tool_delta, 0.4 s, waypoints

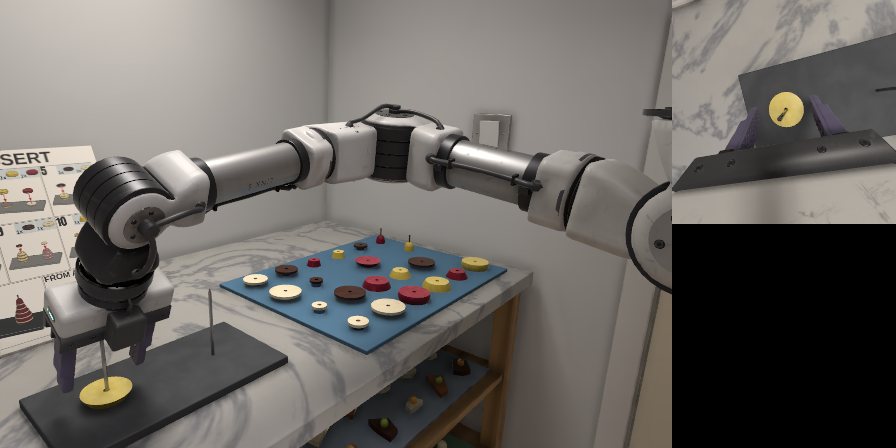R -256 294 480, -32 90 29, 68 0 73, 67. Base. Camera 352, 0 25 97, 100 -2 0

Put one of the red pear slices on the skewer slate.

R538524430
